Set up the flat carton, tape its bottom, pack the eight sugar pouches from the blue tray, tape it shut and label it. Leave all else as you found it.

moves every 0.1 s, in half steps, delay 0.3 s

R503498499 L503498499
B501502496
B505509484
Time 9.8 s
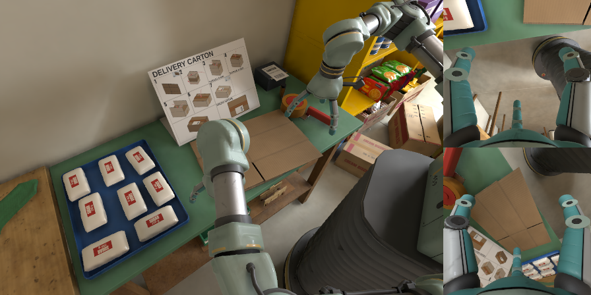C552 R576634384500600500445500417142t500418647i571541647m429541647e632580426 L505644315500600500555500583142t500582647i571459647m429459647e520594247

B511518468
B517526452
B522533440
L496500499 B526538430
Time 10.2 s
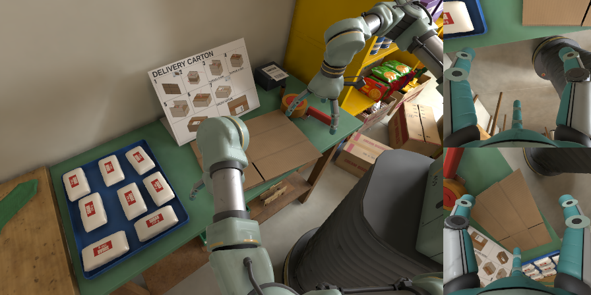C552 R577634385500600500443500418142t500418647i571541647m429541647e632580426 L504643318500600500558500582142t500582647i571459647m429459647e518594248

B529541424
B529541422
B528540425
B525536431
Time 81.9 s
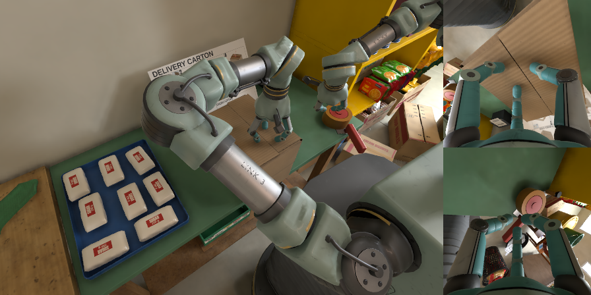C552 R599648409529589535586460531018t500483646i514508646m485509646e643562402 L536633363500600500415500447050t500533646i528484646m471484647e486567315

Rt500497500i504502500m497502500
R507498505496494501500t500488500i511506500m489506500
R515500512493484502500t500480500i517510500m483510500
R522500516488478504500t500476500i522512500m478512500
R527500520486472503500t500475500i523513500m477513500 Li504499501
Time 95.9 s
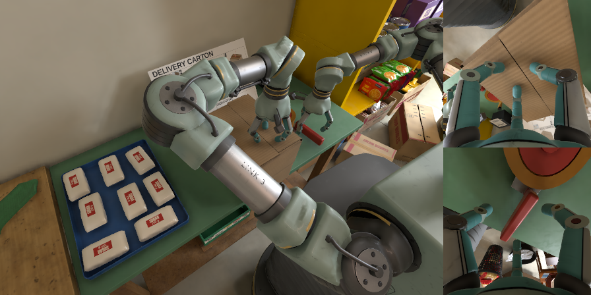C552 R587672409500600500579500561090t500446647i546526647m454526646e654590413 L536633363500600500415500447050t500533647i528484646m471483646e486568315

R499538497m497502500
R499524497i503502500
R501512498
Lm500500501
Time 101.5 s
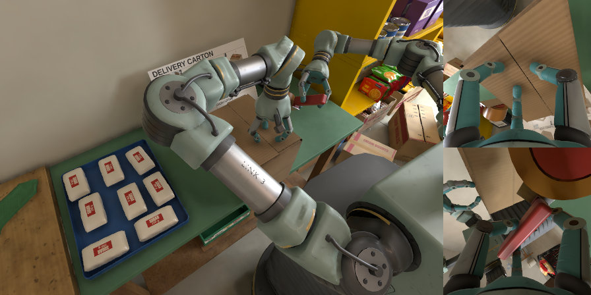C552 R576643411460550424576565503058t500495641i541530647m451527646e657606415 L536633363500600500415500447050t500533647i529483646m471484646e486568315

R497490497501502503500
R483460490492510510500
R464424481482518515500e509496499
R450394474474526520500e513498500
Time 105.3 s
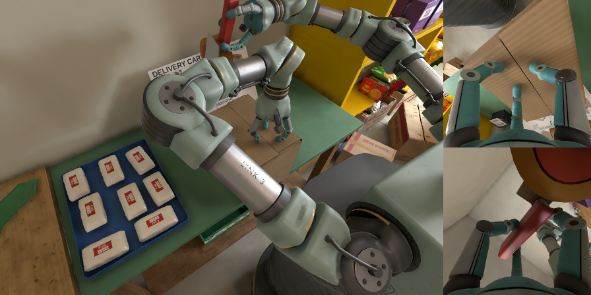C552 R504573404414498449548532418058t500496640i541530647m451527647e619588408 L536633363500600500415500447050t500533647i529484647m471484647e486567315

R499520502496502499500 L499506496506500500500
R495564509489502496500 L498506493516498502500
R490604516481504493500 L499506491529496502500
R490622517477502492500 L497508490535494502500i501499500m500500499
R493604514478504490500 L497510490537494503500t500502501m501501499
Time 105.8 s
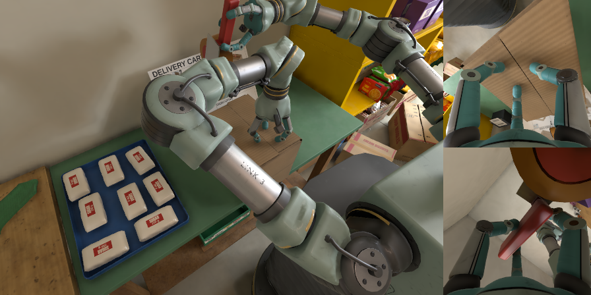C552 R504574404414497449548531418058t500496640i541530647m451527647e619588408 L536633363500600501415501447050t500533646i529484647m471483647e486567315

R498570506478506490500 L498510493535494502500
R503536499475510487500 L498512493529496502500
R506512494466518483500 L499514496523496502500i499498501
R506502494456522480500 L499514497515498501500
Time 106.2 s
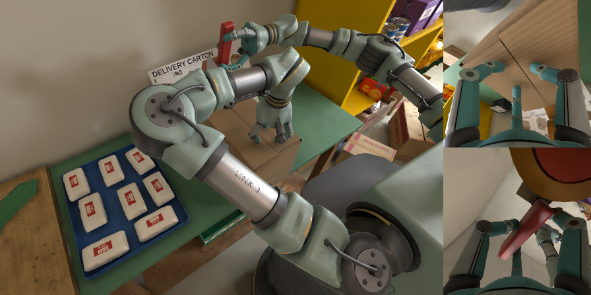C552 R502592407413496451547519414058t500496640i541530647m452527647e619599410 L536633362499598518416509446051t500533646i530485646m471483646e482568309

R509498493450526480500 Li499499502
R509496493454524481500 Lt500504502i499499502
R507494492463518485500i495491499m503480499
R506492494476512489500i497494499m500480499
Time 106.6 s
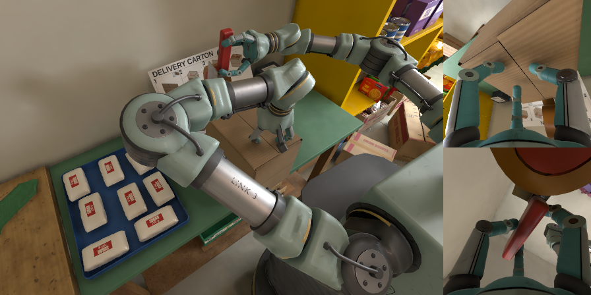C552 R503595407408495460540499408057t500495641i543522647m455534646e624602412 L536632362497596529417514446050t500532646i529483646m471483646e480569306

Ri498496500m497480500 Lt500505502i501500502
Ri499496500m495481500 Li502500502
Rt500521486i500495499 Lt500506502
Ri500495499m494481500 Li503500502
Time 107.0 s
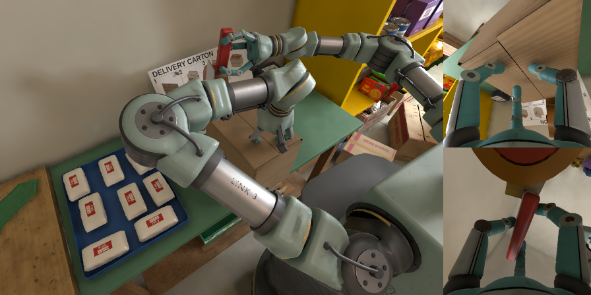C552 R503594407405495471530482406055t500491644i540514646m459536646e629600413 L536632362497595530417515446048t500531646i527483646m471483646e480569306

Lt500506502
hold
R500496494500494500500 Lt500507502i504500501
R498498495510488501500
R494498494521482506500e469498493
R491500495531478509500i497491498e461498490 Li505500502
R491500497535476510500i496487497 Lt500507503
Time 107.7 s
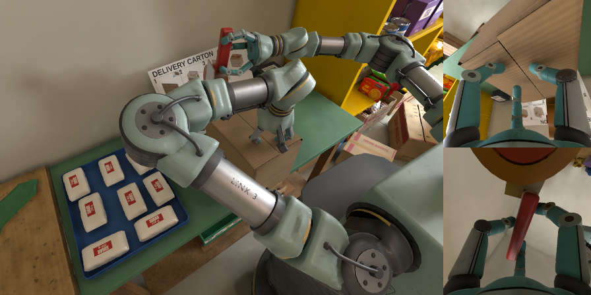C552 R504594407404495471529482406055t500490644i541513646m459536646e630600413 L536632362498595530417515446049t500532646i527483647m471483646e480569306

R490500499536476513500i496484497m498485500 Lt500508503
R489500500534478512500m501488499 Li506500502
R490498503528482510500i497481496 Lt500508502
R489498507523488508500m503489499
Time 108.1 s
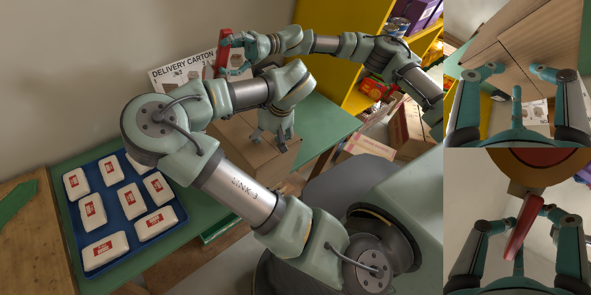C552 R503595406408496461539496408055t500491643i539518646m455530647e625600412 L536632362497595530417515446049t500532646i527484646m471483646e480568306

R490496509515494505500 Li507499501
R492496510509498505500
R495496507
Li508499502
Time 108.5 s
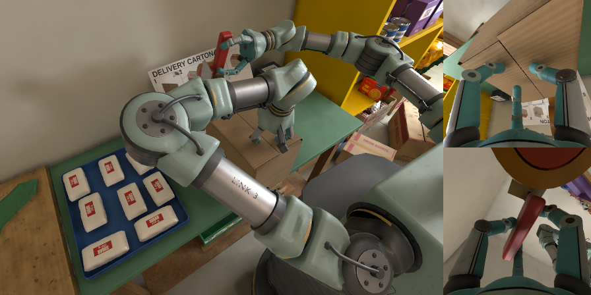C552 R501595407413498451548513414054t500492643i539519646m455530647e618600410 L536632362497595530417515446049t500532647i527484647m471483646e480568306

hold
R501496498502500501500
Lt500508502
Li509499502
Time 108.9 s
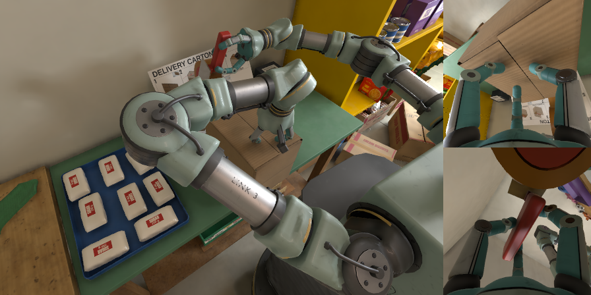C552 R500595408413498450549517415054t500492643i539519646m455530647e615600409 L536632362497595530417514446049t500532646i527484646m471483646e480568306

R503496499501498498500
R503498499498496493500
R504498499495494485500
R504498499493494483500 Li510499502
R505498498492492480500
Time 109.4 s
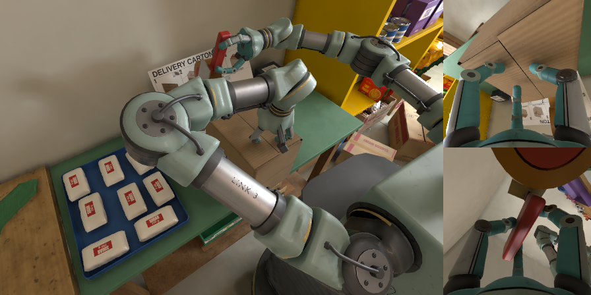C552 R500595408413499450549517415054t500492643i539519646m455530647e615600409 L536632362497595530417515446049t500532646i527484646m471483646e480568306

R504498499492492480500
R506498496492494480500
R507498492493496485500
R511496487494496487500 Li511498502
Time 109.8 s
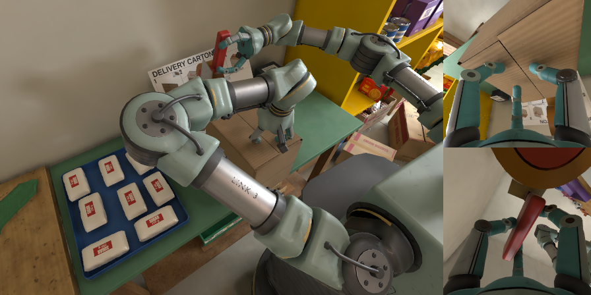C552 R500595408415504447553510416054t500492643i539519646m455530647e613597408 L536632362497595530417515445049t500532646i527484646m471483646e480568306

R511498487490498488500
R510498489485498488500
R508498490479500486500
R505498491476500485500 Li512498502
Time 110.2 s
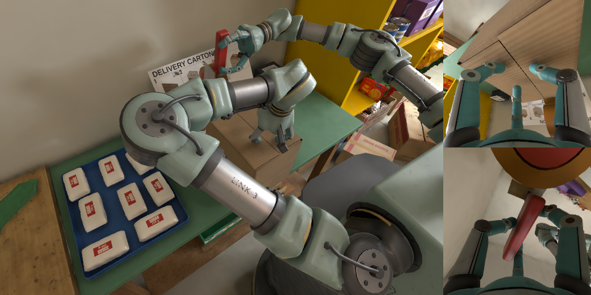C552 R501596407418510444556501417054t500492643i539519646m455530647e612594407 L536632362497595530417515445049t500532646i528484646m471483646e480568306

R505498493473500482500
R505498493474500482500
R505496493479498486500i495489497m497483500 Li512498503
R505494493i494491498m495482500
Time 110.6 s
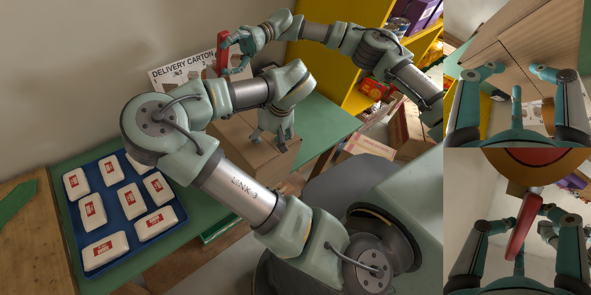C552 R502596406418510443556490418055t500491643i540515646m458534646e613593407 L536632362497595530418515445049t500532646i528484646m471483646e480568306

R502494494492498493500i493492498m493482500
R502494494i493492498 Lt500507502i512497503
hold
hold
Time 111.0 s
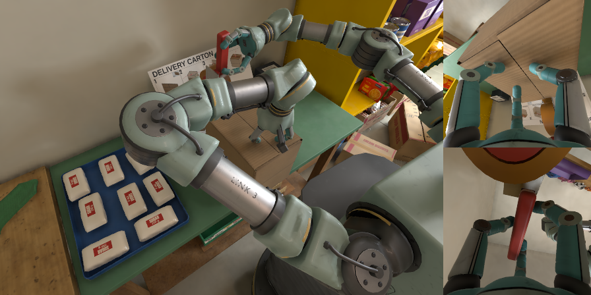C552 R502596406419510442555479419055t500489644i541509645m462537646e613593407 L536632362497595530418515445050t500532646i528484646m471483646e480568306

R505496493
hold
hold
Li513497503
R505488493
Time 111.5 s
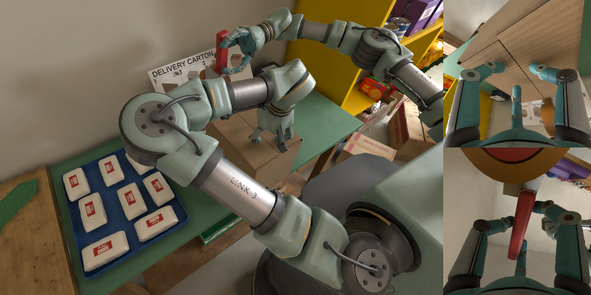C552 R502596406419511442555479419055t500489644i541508645m462537646e612593406 L536632362497595530417515446050t500532646i528484646m471483646e480568306

R505474491496500499500
R508460488498500499500
R512450483500500500500
R516448478504500501500 Li513496503
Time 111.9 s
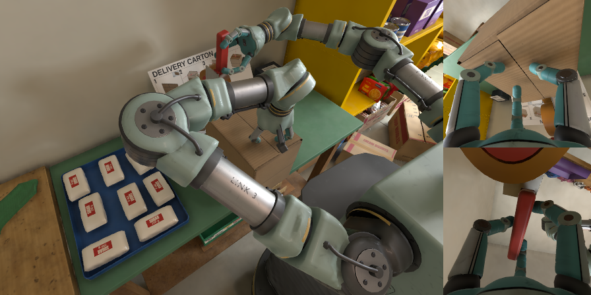C552 R502595406419511442555479419055t500489644i541508645m462537646e612592406 L536632362497595530417515446050t500532646i528484646m471483646e480568306

R519450471509500505500 Lt500506502
R526456463512500508500
R531462454517498512500
R536468447522498516500
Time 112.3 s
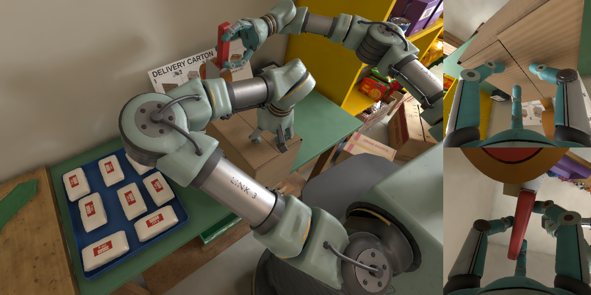C552 R504589404419511443555483419055t500489644i541508645m462537646e614589407 L536632362497595530417515446050t500532646i528484646m471483646e480568306

R539476444526498518500e555484511
R540482442527500518500e555486511
R539488444526500518500e552490510 Li514496503
R536492447524500517500
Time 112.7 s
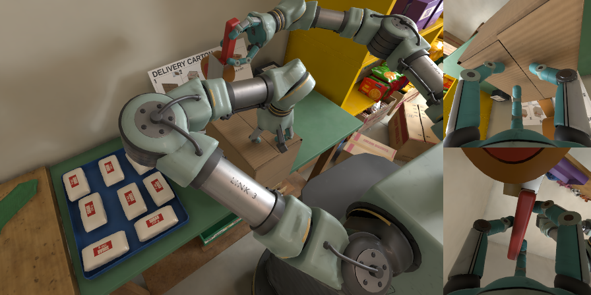C552 R508584398418511444556496418055t500489644i541509645m462537646e622585408 L536632362497595530417515446050t500532646i528484646m471483646e480568306

R532498452521498514500
R531500456516498510500
R529502460511500506500
R528500457507500505500
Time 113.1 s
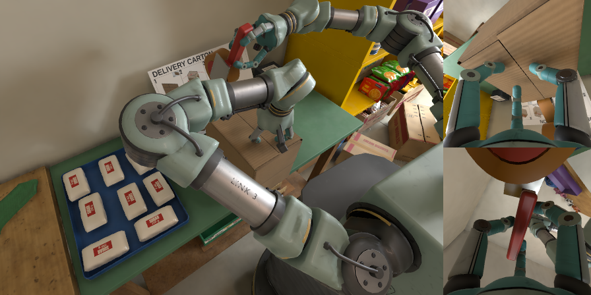C552 R514582389417510445556517419055t500489644i541511646m460535646e632584410 L536632362497595530417515446050t500532646i528484646m471483646e480569306

R531500456i493489497
R524500462i493487497
R518502474498500499500i493486496
hold
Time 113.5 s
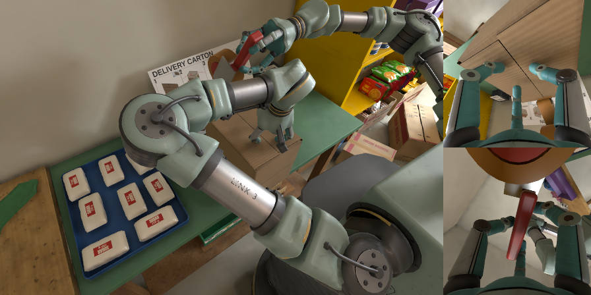C552 R518582384416510446555524420055t500489644i541510645m460536646e636583411 L536632362497595530417515446050t500532646i528484646m471483646e480569306

Lt500506501i515495503
R500502500
hold
hold
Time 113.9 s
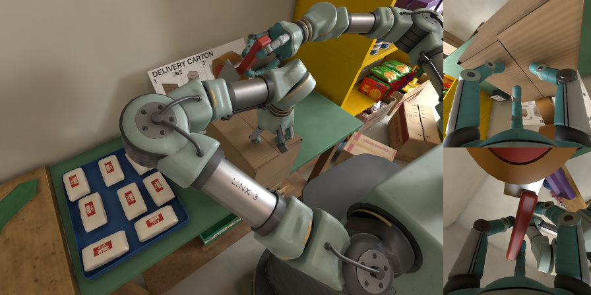C552 R520582380416510446554526420055t500489644i540510646m460536646e640583411 L536632362497595530417515446050t500533646i528484646m471483646e480569306

R501502498 L497492497
R501504496499500497500 L493466495501500498500t500506502
R502504494 L480442484505494487500t500505502
R503504491 L465428473510490472500t500498500
R504504489 L449442458514484460500t500495499i492502498
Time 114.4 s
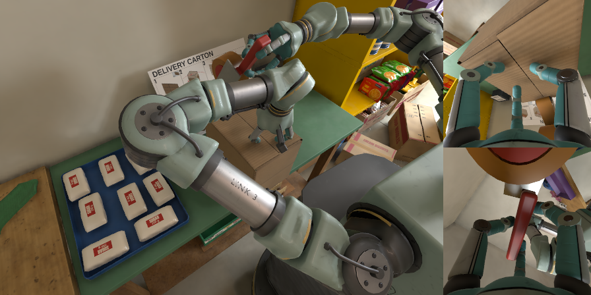C552 R520582380416510446554526420055t500489644i540510646m460536646e640583411 L536632362498595530417515446053t500535647i530483647m471483646e480569305

R502504488 L438468448512482453500i488504497
R501504490499500497500 L431496443510478453500i489504497
R503506491498502499500 L432510442510478453500i494502499
R510510484504500501500 L435520443510478455500
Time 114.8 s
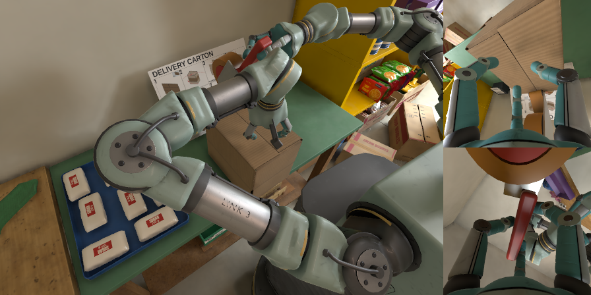C552 R521582379416510446554526420055t500489644i540510646m460536646e640583411 L531623359509593535423529443057t500534647i537480648m471483646e474571294

R518516474507500505500 L444528448509480457500
R525520464512500508500 L464542464505486468500
R530526458515500512500 L485558482e495550449
R534532453519500513500 L503560499e497526486
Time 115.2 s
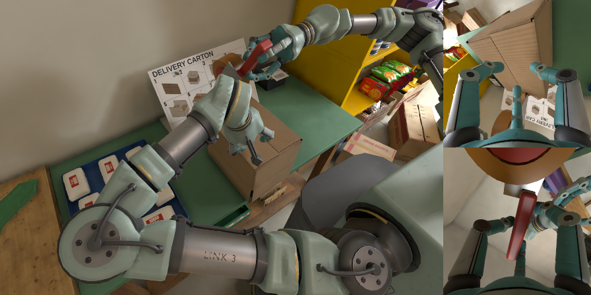C552 R521583377416510447554528421055t500489644i540510645m460536646e641582411 L521624350528586542441550437051t500533647i529483647m471483646e466585272

R536536453521500514500 L514554507
R533538456519500513500 L514542507
R529536461517500510500 L509534503
R522530469512500508500 L504522499
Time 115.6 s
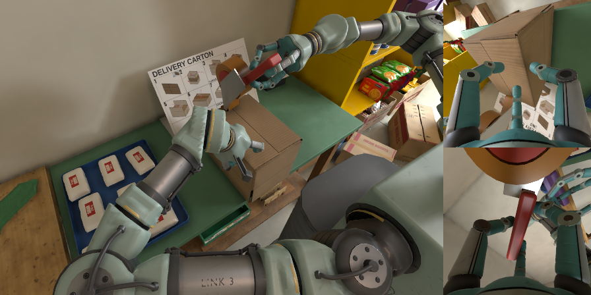C552 R525586370415510448551540424055t500489644i540509645m460536646e645584412 L518632347535582545450557435051t500533647i529483647m471483646e464595260

R514522478507500505500
R508514488502500501500 Li499503500
Li500505500m500504500
Lm500505501
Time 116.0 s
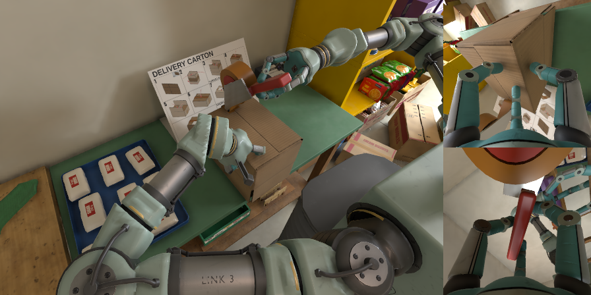C552 R530591364414509449548552429055t500489644i541509645m461536646e648587413 L519636348535581546450558436053t500533647i529480646m471481646e464597260

Li499507501m500506501
Lm500507501
Li499508500
Li499509500m499508500
L501512503m499508500
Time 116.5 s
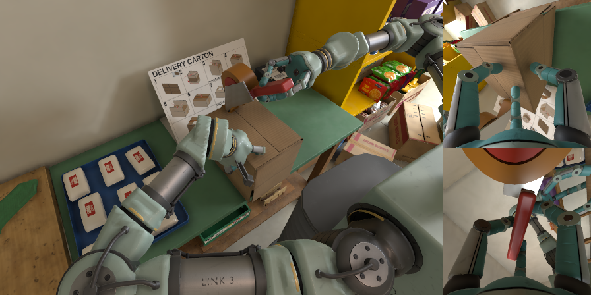C552 R530592363414509449547554430055t500489644i541509645m461537646e648587413 L519636348536581546450559436053t500533647i529480647m472480647e464597260

L501512503i499510500m499509500 B498500500
L498512506 B497500500
L497512508i498510499 B496500500
L495512509m499509500 B495499500
L493514513i498510499 B493499500
L493514513i498510499 B492499500
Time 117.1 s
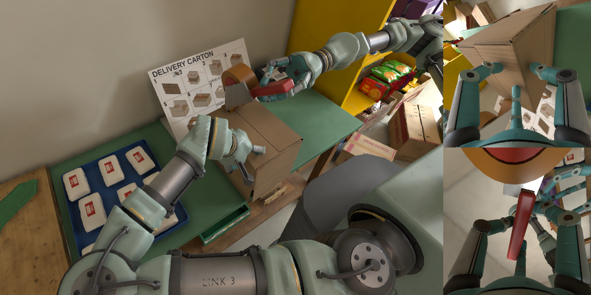C552 R531592363414509449547554430055t500489644i541509645m461537646e649587412 L519636348536581547450559436052t500533647i529482647m472482647e464597260

L493514514 B491500500
L490514517m499508499 B490500500
L487514519i499510499 B489499500
L486514521 B488499500
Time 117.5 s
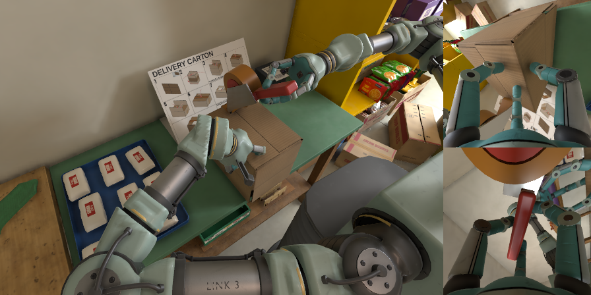C552 R532592361414509449547554430055t500489644i541509645m461537646e650587410 L519636348536581547450559437051t500533647i528483647m471483647e466597259

L487514525 B487499500
L486514527i500509499m501507499 B486499500
L482516527 B485499500
L481516529i502509500m503507500 B485499500
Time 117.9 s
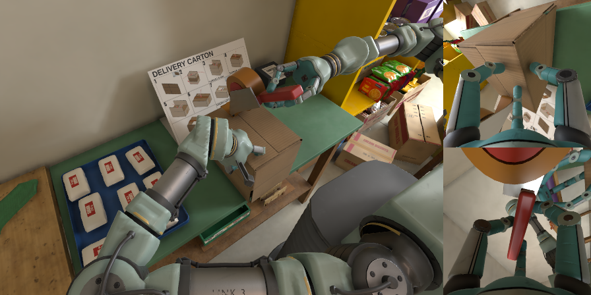C552 R535592357414509449547554430055t500489644i541508645m461537646e652587407 L519636348536581547450559436050t500533647i527484646m470484647e468597257

L481514529 B484499500
L480514531m504506500 B483498500
L480516533i503509500 B482499500
L480516533m504506499 B482499500
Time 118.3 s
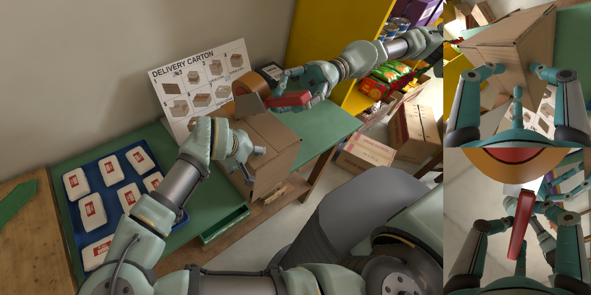C552 R538592352414509449547554430055t500489644i541508645m461537646e656587402 L519636348535581547450559437050t500533647i527484646m469484647e471597256

L480516533 B482499500
L479516535496500501500i504508500m505506499 B482498500
L479516535e502494535 B482498500
L481516536i505508500m506506499e504492537 B481498500
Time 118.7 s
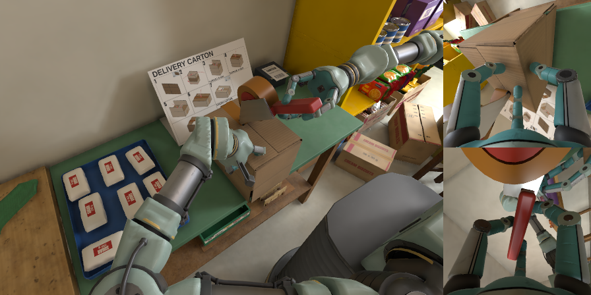C552 R542592346414509449547554430055t500489644i541508645m461537646e659587396 L519636347535581547450559436050t500533647i527484646m469484647e474597254

L479516535e504494537 B481499500
L481514536e504498542 B481499500
L479514535i506508500m507506498 B481499500
L479514535 B481498500
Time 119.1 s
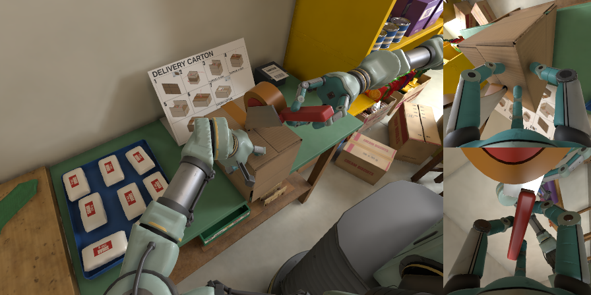C552 R546592340414509449547554430055t500489644i541508645m461537646e664587390 L519636347535581548450559436050t500533647i527484646m469484647e479596252

L482514534 B482499500
L482514534i506509501m507506499 B482499500
L482514534m507506499 B483499500
L480514531i507508501 B483498500
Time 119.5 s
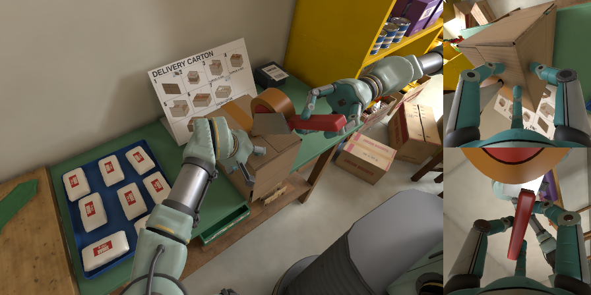C552 R550592334414509449547554430055t500489644i541508645m461537646e668587384 L519636347535581547450559436050t500533647i527483646m470483647e484595251

L483514530m507506498 B484499500
L485516531i507508501 B484499500
L485516529m506506498 B485499500
L484516526 B486499500
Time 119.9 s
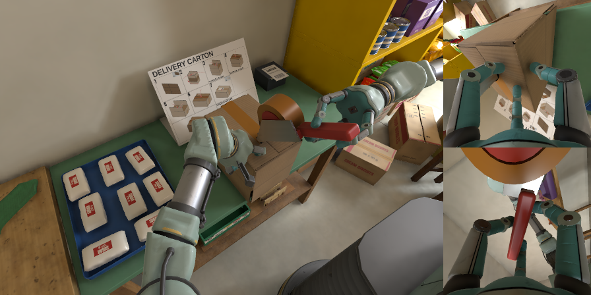C552 R554592328414509449547554430055t500489644i541508645m461537646e672587378 L519636347535581547451559436050t500533647i528484646m472483647e488595250

L487516525i507508500 B487499500
L487516523 B488499500
L488516521m504506499 B489499500
L491516520m503506499 B490499500
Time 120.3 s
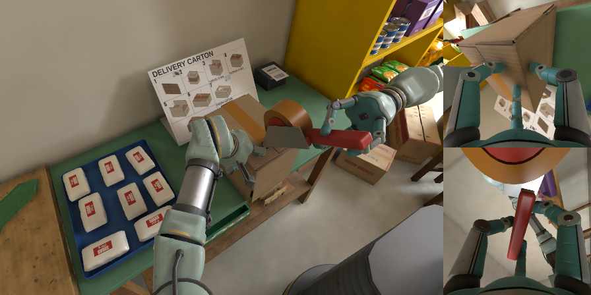C552 R557592323414509449547554430055t500489644i541508645m461537646e675587373 L519636347535581547450559436050t500533647i529484647m473483646e492595250

L491516518 B490499500
L495516515i505508501m502506499 B491499500
L495516513m501506499 B493500500
L497516509 B495500500
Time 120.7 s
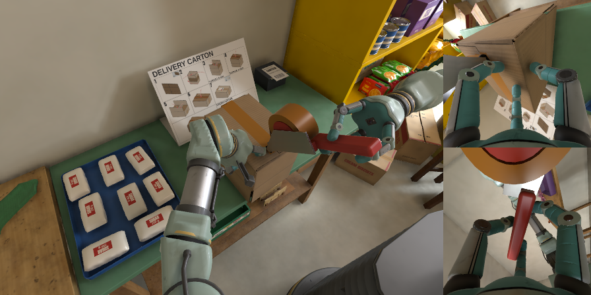C552 R560592320414509449547554430055t500489644i541508645m461537646e677587370 L519636347535581547451559436050t500533647i530484646m474483646e496595250

L497516509i504507501m500506500 B496500500
L498516506 B497499500
L501516503m500506500 B498500500
L502516501i505506501m500505500
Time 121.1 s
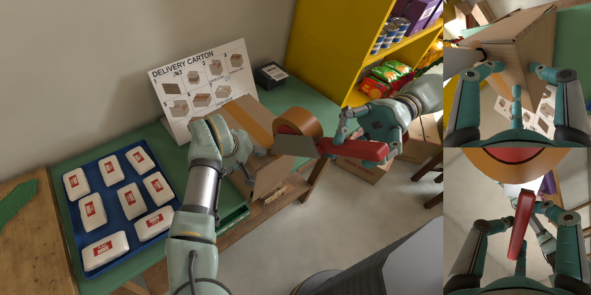C552 R561592318414509449547554430055t500489644i541508645m461537646e679587367 L519636347536581547450559436049t500533647i530484646m474484646e498595250

Li505506501
Lm500505500
hold
Li505506501m499505500
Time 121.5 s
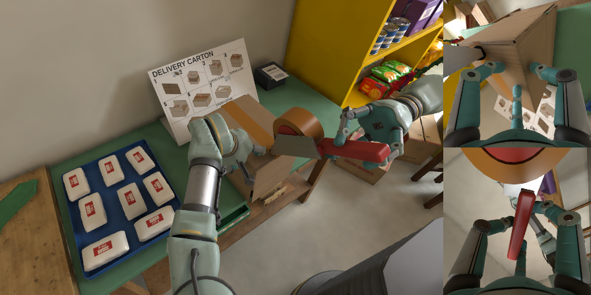C552 R561592317414509449547554430055t500489644i541508645m461537646e679587366 L519636348536581547450559436049t500533647i528484646m473484647e499595250

hold
Lm498504500
hold
Li505505501
hold
Lm497504500
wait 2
R505498491500500500500 L500504500500500500500m497504500
R512500485504500501500 L500510500
R519516477516500510500 L500516500m496504500
R525532473527498518500 L503520499
R525548471536498525500 L503522497i504504501
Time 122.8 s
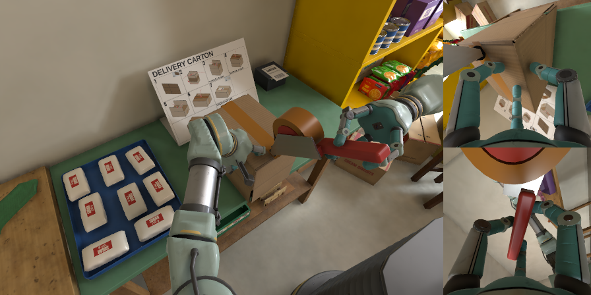C552 R561592317414509449547554430055t500489644i541508645m461537646e680587366 L519636348536581547450559436049t500533647i528484646m472484646e499595250

R525554473541498527500 Lm496503501
R522556474543498528500
R520556473541500527500
R520554473541500527500 Li504506501m497504501
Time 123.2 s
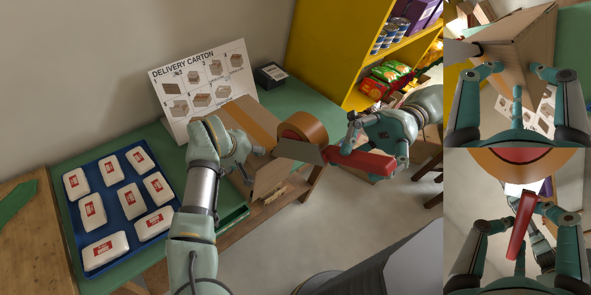C552 R565596313414508450542566438055t500489644i540511646m459535646e681589367 L519636348537580548451560437051t500533647i529483647m471484646e498596250

R521554471540500529500
R521554471541498527500
R522556469541498527500i494481495
R520556469541498527500m499488500 Li503507501
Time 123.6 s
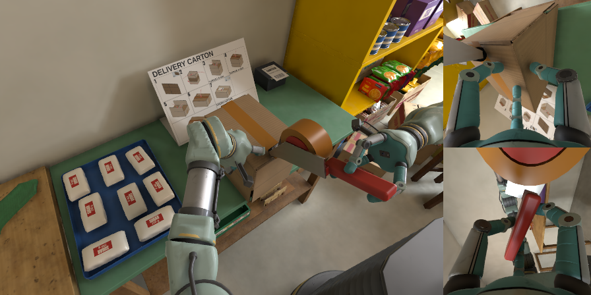C552 R568605309413506452531584455055t500490644i540514646m457532646e682595368 L519636348537580548451561437051t500533647i529482647m472483646e498596249

R522558468540498529500t500520487i495478495m503487500
R531562460539498527500m506487499
R541570455536496525500i496476494m507487499
R542578453532496522500m508487499 Li503508501m496505501
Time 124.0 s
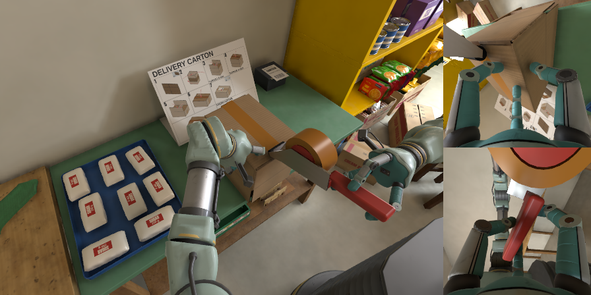C552 R571614305412504452518595475054t500491643i539518646m455530646e682600368 L519636348537580548451561437051t500533647i529482647m472483646e498596249

R537588456531496522500
R523592466527500518500e484576497 Li502508500
R509590476524502517500e482572498
R501572485517504512500 Li502508500
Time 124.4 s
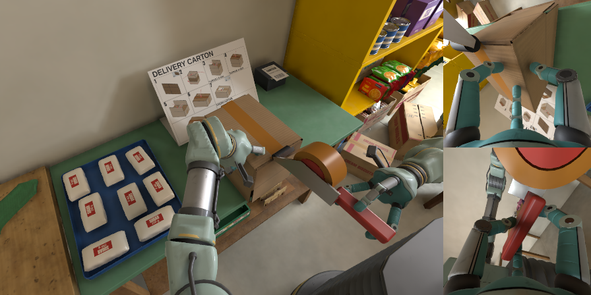C552 R576625299413501451505600493054t500491643i539519647m455528646e681606369 L519636348537580548451561437051t500533647i529482647m472483646e498596249

R497552490514502509500 Li502509500
R498528495509502505500
R499512496
hold
